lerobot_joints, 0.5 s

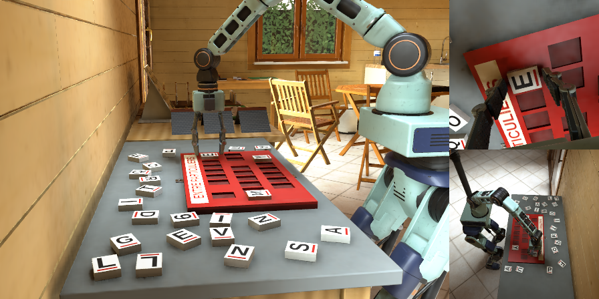R joints 36 49 6 86 -6 45 62, 509 -295 37, -1 0 -100, -100 -1 1, 66. Torso joints 370. Base. Camera 624 1071 359, -12 -97 -23, -99 12 0
{"j1.pos": 35.5, "j2.pos": 49.2, "j3.pos": 5.8, "j4.pos": 86.4, "j5.pos": -6.2, "j6.pos": 45.1, "j7.pos": 62.3, "grip.pos": 48, "t1.pos": 369.7, "forward.pos": 0.0, "left.pos": 0.0, "turn_left.pos": 0.0}

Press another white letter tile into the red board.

{"j1.pos": 28.6, "j2.pos": 44.8, "j3.pos": 5.5, "j4.pos": 91.7, "j5.pos": -5.5, "j6.pos": 44.1, "j7.pos": 67.9, "grip.pos": 48, "t1.pos": 369.7, "forward.pos": 0.0, "left.pos": 0.0, "turn_left.pos": 0.0}
